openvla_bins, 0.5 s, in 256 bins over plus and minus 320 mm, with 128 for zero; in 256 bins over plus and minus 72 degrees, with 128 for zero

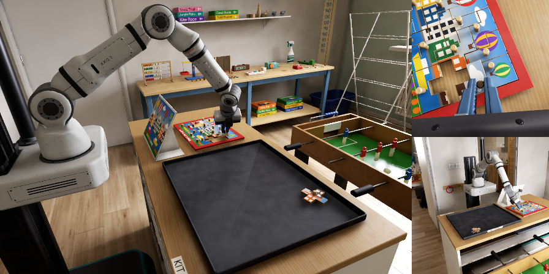R 88 -33 1176, -4 58 82, 99 -11 12, 10. Base. Camera 536, -5 -90 -42

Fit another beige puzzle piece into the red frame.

128 132 130 128 128 127 0 128 128 128
